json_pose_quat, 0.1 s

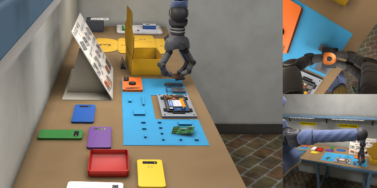R 781 -654 45, 0 1 -100, -76 -65 0, 35, tips 0 -30 159, 15 28 160, -15 28 160. Base. Camera 514 1228 622, 20 -92 -33, -97 -22 3
{"arm": {"position": [0.781, -0.654, 0.045], "rotation": [0.004, -0.909, 0.416, 0.004], "gripper": 0.035, "thumb": [0.000, -0.030, 0.159], "index": [0.015, 0.028, 0.160], "middle": [-0.015, 0.028, 0.160]}, "base": [0.000, 0.000, 0.000]}

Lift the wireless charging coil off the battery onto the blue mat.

{"arm": {"position": [0.789, -0.700, 0.038], "rotation": [0.001, -0.856, 0.516, 0.002], "gripper": 0.034, "thumb": [0.000, -0.029, 0.158], "index": [0.015, 0.027, 0.160], "middle": [-0.015, 0.027, 0.160]}}
